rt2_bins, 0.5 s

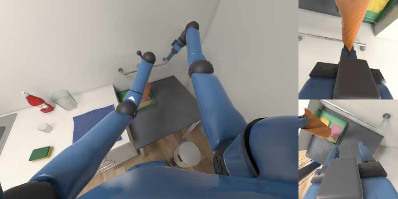R 803 -302 1225, 30 36 -89, 77 -64 0, 64. L 760 -72 1149, 59 14 -79, -24 97 0, 6. Base. Head -10 52. Camera 105 -13 1631, 60 -11 -79, -17 -98 0

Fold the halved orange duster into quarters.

0 128 128 128 128 128 128 81 128 128 128 128 128 128 241 128 128 128 128 128
